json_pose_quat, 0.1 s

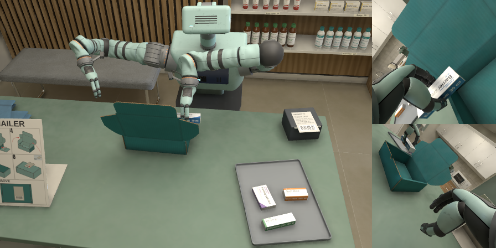R 357 -434 132, 22 12 -97, 84 48 25, 35, tips 13 15 104, 18 63 105, 4 63 105. L 473 -48 131, 16 2 -99, -99 -5 -16, 29, tips 13 -17 104, 18 -58 105, 3 -58 105. Base. Camera 1428 128 967, -73 -14 -67, -15 99 -4
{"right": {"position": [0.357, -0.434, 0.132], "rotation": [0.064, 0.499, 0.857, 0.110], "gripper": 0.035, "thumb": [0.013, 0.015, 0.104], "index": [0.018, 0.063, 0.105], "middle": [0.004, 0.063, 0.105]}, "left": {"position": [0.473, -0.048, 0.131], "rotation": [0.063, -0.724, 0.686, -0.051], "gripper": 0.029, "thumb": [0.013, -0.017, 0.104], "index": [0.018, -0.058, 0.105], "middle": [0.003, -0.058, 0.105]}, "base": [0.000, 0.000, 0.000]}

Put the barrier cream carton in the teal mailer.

{"right": {"rotation": [0.064, 0.498, 0.858, 0.110], "middle": [0.004, 0.064, 0.105]}, "left": {"position": [0.491, -0.096, 0.124], "rotation": [0.070, -0.707, 0.701, -0.070], "gripper": 0.014, "thumb": [0.014, -0.033, 0.100], "index": [0.017, -0.049, 0.102], "middle": [0.004, -0.052, 0.103]}}
